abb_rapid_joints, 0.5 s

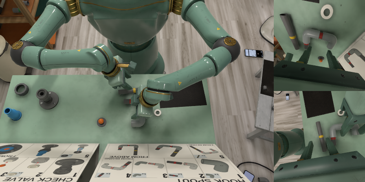R joints 120 25 -82 110 -104 90 -36, 498 15 85, -4 39 -92, 100 10 0, 43. L joints 121 28 -90 90 133 -87 -4, 611 42 64, -1 -40 -92, 100 -1 0, 51. Torso joints 83. Base. Camera 893 80 867, -41 -3 -91, -1 100 -3
T_ROB_R: MoveAbsJ [120.2,25.2,-82.0,110.3,-103.6,89.5,-36.0], vmax, fine, tool0;
T_ROB_R: g_MoveTo 43.3;
T_ROB_L: MoveAbsJ [121.4,28.4,-89.8,90.2,133.4,-87.0,-4.2], vmax, fine, tool0;
T_ROB_L: g_MoveTo 51.3;
Set_torso [83.2];
Set_base [0.0,0.0,0.0];

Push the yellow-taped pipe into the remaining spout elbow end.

T_ROB_R: MoveAbsJ [117.3,19.0,-84.4,106.6,-106.7,86.2,-34.2], vmax, fine, tool0;
T_ROB_L: MoveAbsJ [119.2,23.7,-88.4,77.5,135.0,-90.0,-11.0], vmax, fine, tool0;
Set_base [0.1,0.1,0.0];
